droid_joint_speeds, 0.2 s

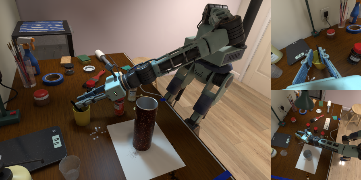R joints -48 86 -61 76 2 5 79, 808 23 113, 76 -44 -47, -50 -87 0, 26. Torso joints 358. Camera 983 601 568, -50 -66 -56, -82 57 7

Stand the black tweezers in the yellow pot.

[-0.10, -0.15, 0.00, 0.18, -0.03, -0.02, -0.05, 0.81, 0.000]
